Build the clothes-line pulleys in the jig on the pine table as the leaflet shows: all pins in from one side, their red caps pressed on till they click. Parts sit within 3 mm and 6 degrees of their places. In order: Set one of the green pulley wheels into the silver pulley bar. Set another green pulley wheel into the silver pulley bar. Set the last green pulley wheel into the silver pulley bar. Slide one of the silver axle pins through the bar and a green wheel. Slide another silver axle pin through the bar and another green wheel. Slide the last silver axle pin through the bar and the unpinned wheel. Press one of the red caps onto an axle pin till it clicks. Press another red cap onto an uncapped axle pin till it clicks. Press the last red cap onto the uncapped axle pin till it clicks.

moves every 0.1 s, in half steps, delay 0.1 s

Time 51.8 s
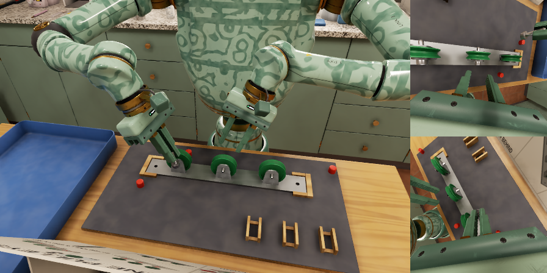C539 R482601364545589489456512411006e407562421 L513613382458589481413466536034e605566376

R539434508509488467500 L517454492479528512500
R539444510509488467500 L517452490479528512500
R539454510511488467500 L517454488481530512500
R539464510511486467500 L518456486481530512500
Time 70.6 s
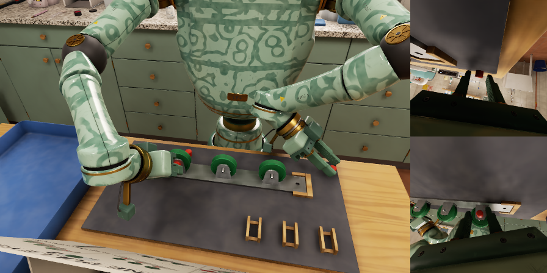C539 R478617367536573558407532517031e433563401 L575625374571556457551500586035e584550369

hold
hold
hold
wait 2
L500486500
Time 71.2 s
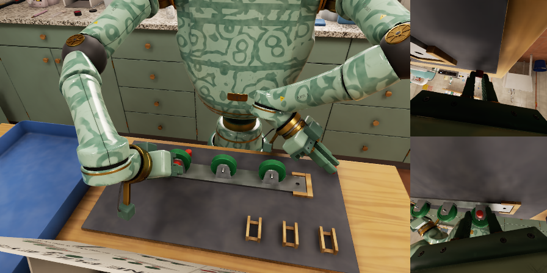C539 R478617367536573558407532517031e433563401 L575625375571556457551500586016e584550369

R502498502498498500500 L500472500502500500500
R510486503490494501500 L496462498508504505500
R521474506482490502500 L492460495513508509500
R529466507474486501500 L490462495519512512500e560482504
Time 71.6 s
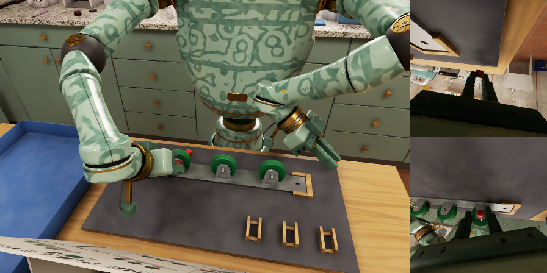C539 R479616368534575557406532514031e432563401 L574620374570558458553499585016e586545369

R535462510470484501500 L487466493521514514500e572494507
R537464512468482503500 L485470488522516516500e569502513
R537468514468480503500 L483472484522516516500e563500514
R537470514470480501500 L480476484522516516500e553500513
